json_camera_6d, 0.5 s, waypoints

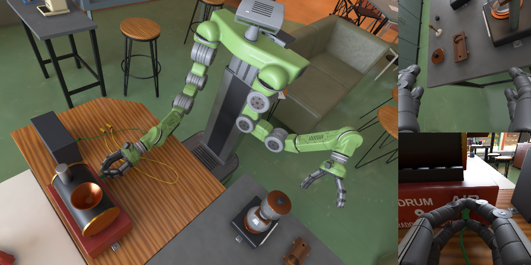R -378 161 916, -75 57 -34, -66 -66 37, 0, tips 18 -3 146, 18 6 147, -18 10 147, -18 -7 146. L 499 254 918, -38 92 9, -58 -31 75, 126, tips 18 74 147, 18 -74 147, -18 -74 147, -18 74 147. Base. Camera 942, 19 -61 -77
{"right": {"position": [-0.378, 0.161, 0.916], "rotation": [0.017, -0.501, -0.865, -0.660, -0.655, 0.367], "gripper": 0.000, "thumb": [0.018, -0.003, 0.146], "index": [0.018, 0.006, 0.147], "middle": [-0.018, 0.010, 0.147], "ring": [-0.018, -0.007, 0.146]}, "left": {"position": [0.499, 0.254, 0.918], "rotation": [-0.717, -0.238, -0.655, -0.582, -0.313, 0.751], "gripper": 0.126, "thumb": [0.018, 0.074, 0.147], "index": [0.018, -0.074, 0.147], "middle": [-0.018, -0.074, 0.147], "ring": [-0.018, 0.074, 0.147]}, "base": [0.000, 0.000, 0.000]}

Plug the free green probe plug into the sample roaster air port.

{"right": {"position": [-0.378, 0.161, 0.916], "rotation": [0.018, -0.502, -0.865, -0.660, -0.655, 0.367], "gripper": 0.015, "thumb": [0.018, -0.016, 0.147], "index": [0.018, 0.016, 0.147], "middle": [-0.018, 0.016, 0.146], "ring": [-0.018, -0.016, 0.146]}, "left": {"position": [0.499, 0.254, 0.918], "rotation": [-0.717, -0.238, -0.655, -0.582, -0.313, 0.751], "gripper": 0.126, "thumb": [0.018, 0.074, 0.147], "index": [0.018, -0.074, 0.147], "middle": [-0.018, -0.074, 0.147], "ring": [-0.018, 0.074, 0.147]}, "base": [0.000, 0.000, 0.000]}
